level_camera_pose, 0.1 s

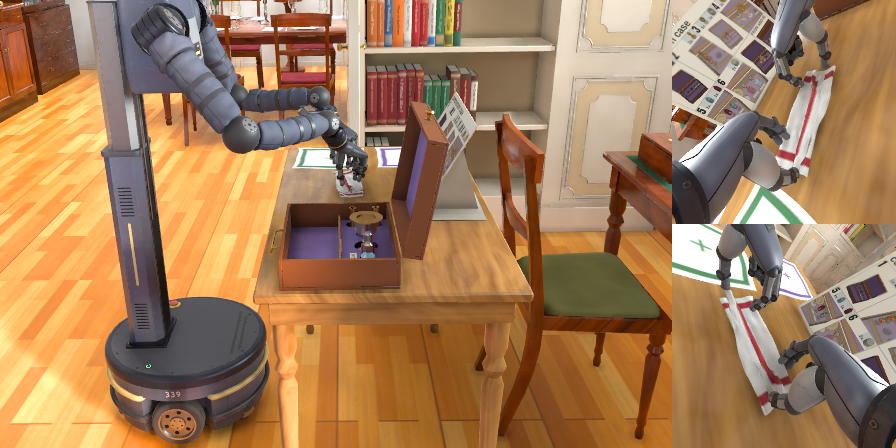R 31 697 2008, -1 100 0, 73 1 68, 45, tips 15 17 125, 23 77 125, 6 77 125, -10 40 66, -21 39 60. L 8 696 2177, 0 100 1, -77 0 63, 45, tips 15 -17 124, 24 -77 126, 6 -77 125, -10 -40 66, -22 -39 60. Base. Camera 742, -1 39 92, 100 2 0
R508674752499600500573501568045t500500500i500500500m500500500r500500500l500500500 L502674794500600501423500563045t500500500i500500500m500500500r500500500l500500500 B500500500

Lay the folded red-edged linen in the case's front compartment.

R508674751500600500563501577045r500499500 L503674794500600501431500572045l500499499
